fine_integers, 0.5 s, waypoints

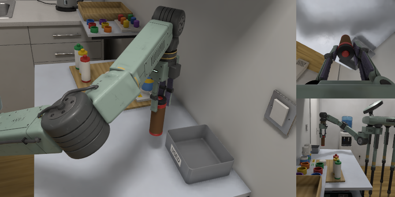R 713 -10 215, 0 0 -100, 81 59 0, 42. Base. Camera 425 -630 652, 32 79 -53, 94 -33 8
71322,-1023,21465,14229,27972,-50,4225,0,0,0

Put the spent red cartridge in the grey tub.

80815,-13151,20044,14380,27958,-19,3240,0,-1,0
